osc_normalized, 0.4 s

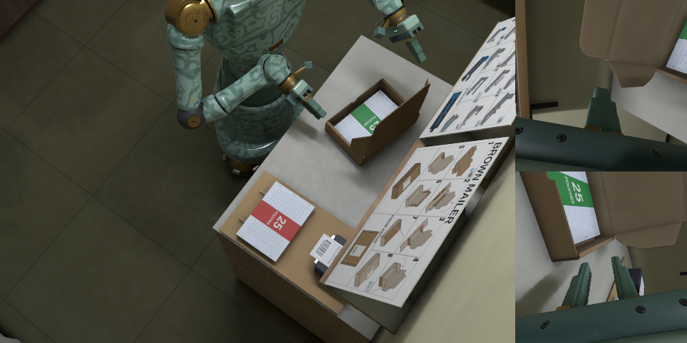R 437 -50 111, 90 20 -40, 41 0 91, 30. L 539 230 278, 86 1 -50, -50 -1 -86, 0. Base. Camera 1003 -632 1725, -31 18 -93, 61 79 -5

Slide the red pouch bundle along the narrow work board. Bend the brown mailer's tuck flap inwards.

[0.045, -0.674, -0.064, 0.025, -0.110, 0.077, 0.46, 0.276, -0.508, 0.225, 0.000, -0.038, 0.000, 1.00, 0.000, 0.000, 0.000]
